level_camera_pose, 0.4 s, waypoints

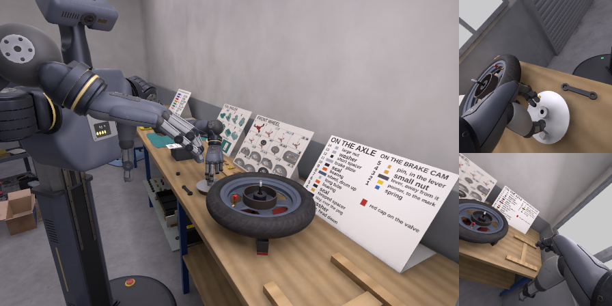R -108 156 382, 25 97 7, 93 -26 27, 96, tips 15 -11 124, 21 103 125, 4 105 126, -13 105 122, -28 103 103. L -74 459 975, 0 100 0, 1 0 100, 38, tips 14 -20 124, 24 -73 125, 7 -74 125, -10 -40 66, -21 -39 59. Base. Camera 523, 1 34 94, 100 -2 0
R473539345525597507593474527096t500500500i500500500m500500500r500500500l500500500 L482615494500600500501500600038t500500500i500500500m500500500r500500500l500500500 B500500500

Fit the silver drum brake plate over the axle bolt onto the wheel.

Ri500501500m501500500r500501500 L481620494500600500502500600038m500500499l499500500
